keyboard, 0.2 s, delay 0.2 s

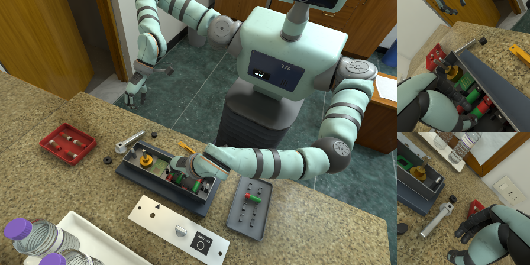R -170 536 532, 0 100 0, -64 0 -76, 19, tips 13 24 104, 20 55 105, 6 55 105. L -9 588 292, 0 100 0, 90 0 -43, 1, tips 13 -29 104, 14 -49 104, 5 -37 56. Base. Camera 646, 6 79 61, 100 -8 0

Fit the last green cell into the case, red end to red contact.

R> x1 L> d28 r17 s6 k1 e12 l2 z5 thumb 0 1 0 index -1 -1 1 middle 0 0 3
